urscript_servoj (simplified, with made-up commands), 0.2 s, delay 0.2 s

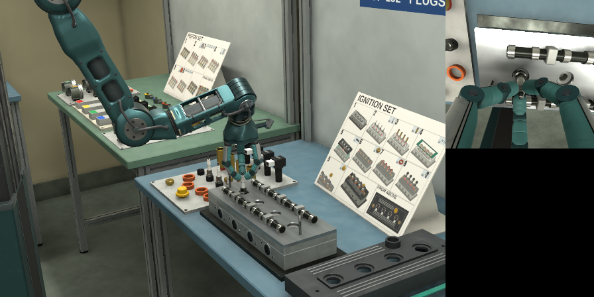R joints -5 16 90 38 -93 111, 478 104 117, 0 -1 -100, -15 -99 1, 9, tips 0 -10 150, 11 7 151, -12 7 151. Torso joints 845. Base. Camera 180 -1392 715, 16 93 -33, 98 -18 -6
servoj([-0.0913, 0.2791, 1.5674, 0.6694, -1.6316, 1.9314])
rq_move(240)
set_thumb([0.000, -0.010, 0.150])
set_index([0.011, 0.007, 0.151])
set_middle([-0.012, 0.007, 0.151])
set_torso([0.845])
set_base([0.000, 0.000, 0.0000])

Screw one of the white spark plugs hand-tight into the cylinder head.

servoj([-0.0827, 0.3399, 1.4754, 0.7186, -1.7839, 1.6969])
rq_move(255)
set_thumb([0.000, -0.005, 0.148])
set_index([0.003, 0.002, 0.146])
set_middle([-0.003, 0.002, 0.146])
set_base([0.000, 0.000, -0.0002])
